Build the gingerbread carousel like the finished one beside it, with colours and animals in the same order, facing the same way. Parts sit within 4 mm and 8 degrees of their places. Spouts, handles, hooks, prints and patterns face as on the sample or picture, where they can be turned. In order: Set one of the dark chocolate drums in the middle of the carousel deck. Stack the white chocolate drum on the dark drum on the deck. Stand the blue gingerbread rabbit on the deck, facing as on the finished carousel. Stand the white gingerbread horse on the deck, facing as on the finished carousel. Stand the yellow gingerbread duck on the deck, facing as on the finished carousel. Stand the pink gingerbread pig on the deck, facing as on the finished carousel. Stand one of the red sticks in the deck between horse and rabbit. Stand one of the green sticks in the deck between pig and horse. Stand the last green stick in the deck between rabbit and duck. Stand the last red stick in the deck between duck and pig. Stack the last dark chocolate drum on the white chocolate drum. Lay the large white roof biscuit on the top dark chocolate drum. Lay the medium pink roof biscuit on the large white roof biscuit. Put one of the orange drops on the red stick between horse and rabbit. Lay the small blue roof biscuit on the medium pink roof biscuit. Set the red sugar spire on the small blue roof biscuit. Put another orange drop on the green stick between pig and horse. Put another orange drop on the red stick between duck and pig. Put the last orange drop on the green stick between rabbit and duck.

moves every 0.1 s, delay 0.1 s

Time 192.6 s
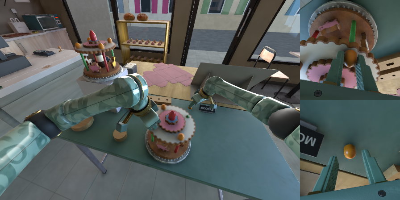C542 R574628377484594530412500452041e598563291 L504594316529594518447499585028e421570299 E500541

hold
L499498499
R499501501 L498495498
R498503503 L497491498
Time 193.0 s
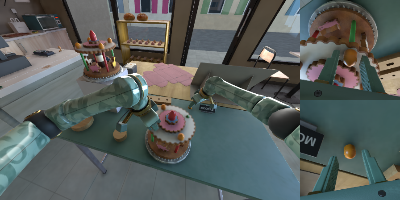C542 R574628377484594530412500452041e598563291 L504594316529594518447499585036e421570299 E500541

R497508504 L496483497
R497512505 L495476496
R497513505 L496471497e498477506
R497511503 L497470498e500477505
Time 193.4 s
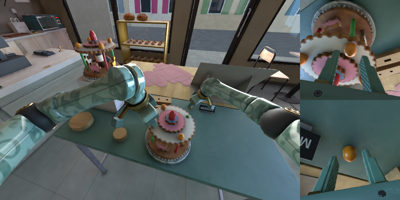C542 R573632379484594530412500452041e594565293 L502586315529594519447499585036e420564300 E500541

R498507502 L499475498e501481504
R499504501 L500483498
L500491499
R500500500
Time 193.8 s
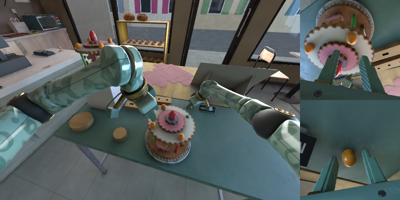C542 R573635380484594530412500452041e590567294 L502577314529594519447499585036e420556302 E500541

hold
R500499500501500500478
hold
hold
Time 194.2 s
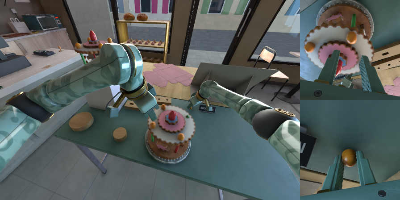C542 R573635380484594531412500452022e590567294 L502576314529594518447500585036e420555302 E500541

hold
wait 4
R500494499
R499488498500499500500
R497480494500496500500
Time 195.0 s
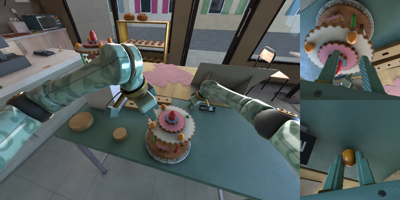C542 R573634380484594531412500452021e591566293 L502576314529594518447500585036e420555302 E500541

R493475488500493500500e521487494
R489472479500488500500
R486473472500484500500
R484472468500481500500
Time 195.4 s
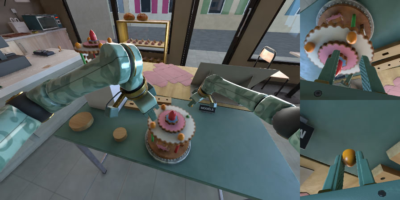C542 R569623374480594529419501441021e599561290 L502576314529594518447500585036e420555302 E500541

R482473467499480501500
R482473467499481501500
R482473467499481500500
R483473467499480500500
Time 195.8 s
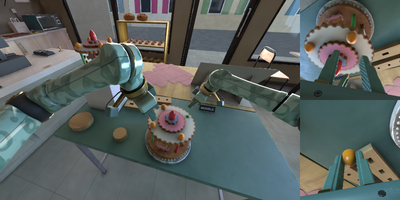C542 R561612360473594522439500421021e609557285 L502576314529594518447500585036e420555302 E500541

R483473467499480500500
R483473466499480500500
R483473466499481501500
R483473467499481501500
